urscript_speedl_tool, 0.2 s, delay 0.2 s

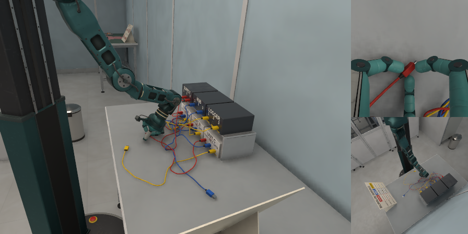R -118 588 1041, -40 81 43, 35 -29 89, 22, tips 0 -19 136, 17 10 137, -16 9 136. Base. Camera 596, 1 42 91, 100 -3 0

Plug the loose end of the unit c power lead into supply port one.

speedl(in_tool([0.000, 0.000, 0.000, 0.00, 0.00, 0.00]), a=5)
rq_move(238)
set_thumb([0.000, 0.007, 0.000])
set_index([-0.010, -0.006, 0.005])
set_middle([0.005, -0.008, 0.003])
set_base([0.000, 0.000, 0.00])
